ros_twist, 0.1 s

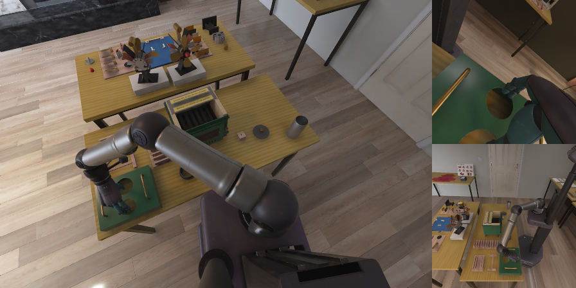R 218 515 75, 0 0 -100, -96 -26 0, 85, tips 15 -3 124, 24 97 125, 7 97 125, -10 40 66, -21 39 60. Base. Camera 5 148 881, 46 -7 -88, -14 -99 0

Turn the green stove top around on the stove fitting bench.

twist: {linear: {x: -0.008, y: 0.004, z: -0.067}, angular: {x: 0.00, y: 0.00, z: 0.00}}
gripper: {position: 0.085}
thumb: {thumb_x: 0.000, thumb_y: 0.000, thumb_z: 0.000}
index: {index_x: 0.000, index_y: 0.000, index_z: 0.000}
middle: {middle_x: 0.000, middle_y: 0.000, middle_z: 0.000}
ring: {ring_x: 0.000, ring_y: 0.000, ring_z: 0.000}
little: {little_x: 0.000, little_y: 0.000, little_z: 0.000}
cmd_vel: {linear: {x: 0.000, y: 0.000}, angular: {z: 0.00}}
